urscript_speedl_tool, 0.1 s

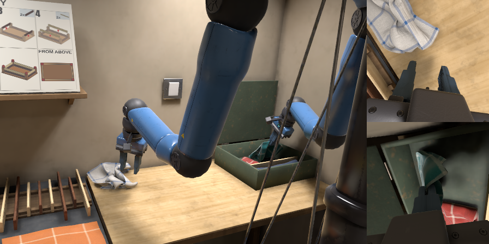R 434 440 1355, -22 88 43, 41 48 -78, 3. L -163 447 1004, -10 98 18, 97 14 -21, 40. Base. Camera 549, 1 26 97, 100 -5 0

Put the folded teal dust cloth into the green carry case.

speedl(in_tool([-0.006, 0.065, 0.010, -0.06, -0.01, 0.00]), a=5) # right
rq_move(255) # right
speedl(in_tool([0.000, 0.000, 0.000, 0.00, 0.00, 0.00]), a=5) # left
rq_move(146) # left
set_base([0.000, 0.000, 0.00])
